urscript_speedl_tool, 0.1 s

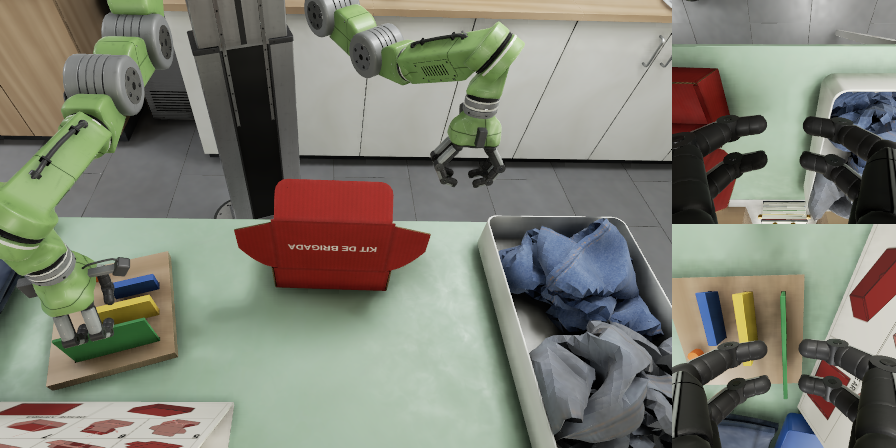R -371 640 308, 0 100 1, 29 0 -96, 26, tips 18 -21 131, 18 21 131, -18 21 130, -18 -21 130. L 271 601 595, 0 97 -24, 100 0 -2, 30, tips 18 23 131, 18 -23 130, -18 -23 130, -18 23 131. Base. Camera 1590, 2 78 62, 100 -3 0

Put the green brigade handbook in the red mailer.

speedl(in_tool([0.002, -0.004, -0.003, 0.00, 0.00, 0.00]), a=5) # right
rq_move(202) # right
set_thumb([0.000, 0.000, 0.000]) # right
set_index([0.000, 0.000, 0.000]) # right
set_middle([0.000, 0.000, 0.000]) # right
set_ring([0.000, 0.000, 0.000]) # right
speedl(in_tool([0.004, 0.001, -0.002, 0.00, 0.00, 0.00]), a=5) # left
rq_move(195) # left
set_thumb([0.000, 0.000, 0.000]) # left
set_index([0.000, 0.000, 0.000]) # left
set_middle([0.000, 0.000, 0.000]) # left
set_ring([0.000, 0.000, 0.000]) # left
set_base([0.000, 0.000, 0.00])
